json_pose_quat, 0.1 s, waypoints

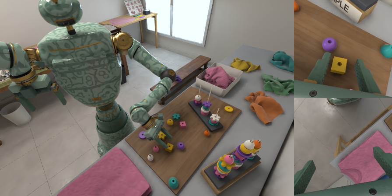R 398 -106 370, 0 0 -100, 0 100 0, 110. L 522 351 85, 50 55 -67, 75 -66 1, 47. Base. Camera 867 227 733, -72 10 -68, 22 97 -9
{"right": {"position": [0.398, -0.106, 0.370], "rotation": [0.001, 0.000, -1.000, 0.001], "gripper": 0.110}, "left": {"position": [0.522, 0.351, 0.085], "rotation": [0.160, -0.833, -0.377, -0.372], "gripper": 0.047}, "base": [0.000, 0.000, 0.000]}

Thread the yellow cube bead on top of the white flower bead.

{"right": {"position": [0.397, -0.107, 0.370], "rotation": [0.000, 0.000, -1.000, 0.000]}, "left": {"position": [0.522, 0.352, 0.082], "rotation": [0.159, -0.833, -0.377, -0.372]}}
